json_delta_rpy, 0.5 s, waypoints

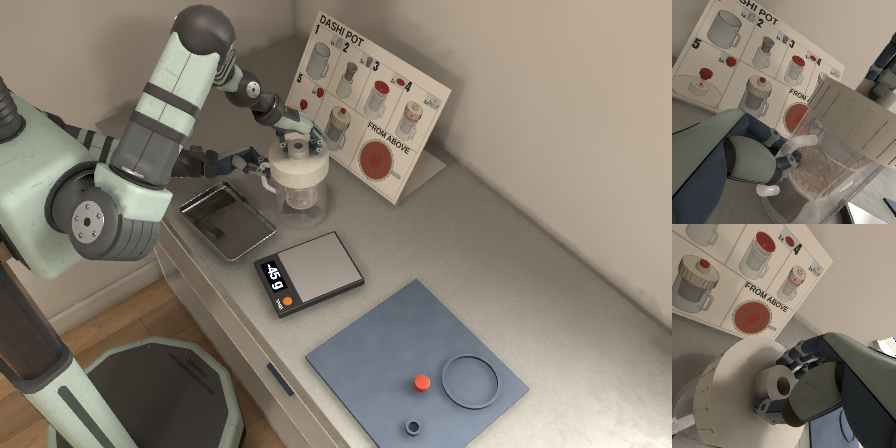R 525 -141 207, 0 0 -100, 78 -63 0, 45, tips 14 13 104, 17 67 105, 4 75 105, -11 73 102. L 492 -70 103, 14 -98 -17, -99 -14 0, 0, tips 13 -37 103, 18 -41 105, 5 -38 101, -10 -45 100. Base. Camera -142 -815 1130, 47 40 -78, 65 -76 0

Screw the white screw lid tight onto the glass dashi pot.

{"right": {"position": {"x": -2.2, "y": 1.0, "z": -0.4}, "rotation": {"roll": 0.0, "pitch": -0.2, "yaw": 49.3}, "grip": 0.70, "thumb": {"thumb_x": -1.3, "thumb_y": -8.8, "thumb_z": 0.2}, "index": {"index_x": 0.0, "index_y": 6.0, "index_z": -0.2}, "middle": {"middle_x": 0.0, "middle_y": -2.7, "middle_z": 0.0}, "ring": {"ring_x": 0.0, "ring_y": -0.8, "ring_z": 0.0}}, "left": {"position": {"x": 0.2, "y": 0.8, "z": -0.1}, "rotation": {"roll": 0.1, "pitch": -0.1, "yaw": 0.1}, "thumb": {"thumb_x": 8.5, "thumb_y": -34.9, "thumb_z": -24.5}, "index": {"index_x": -4.0, "index_y": 32.3, "index_z": -23.2}, "middle": {"middle_x": -0.8, "middle_y": 5.8, "middle_z": -3.9}, "ring": {"ring_x": 0.4, "ring_y": 4.7, "ring_z": -2.6}}, "base": {"forward": 0.0, "left": -0.1, "turn_left": 0.0}}
